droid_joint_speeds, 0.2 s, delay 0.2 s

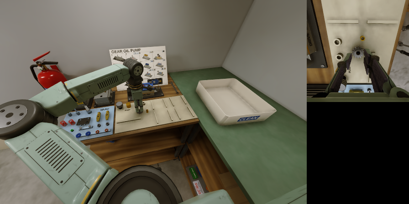R joints -51 104 82 113 74 91 30, 663 -57 60, 0 0 -100, -100 6 0, 34. Torso joints 599. Camera 234 -23 512, 68 -20 -70, -28 -96 0

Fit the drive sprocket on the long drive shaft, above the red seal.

[0.00, -0.05, 0.08, 0.03, 0.07, -0.06, -0.01, 0.72, 0.000]
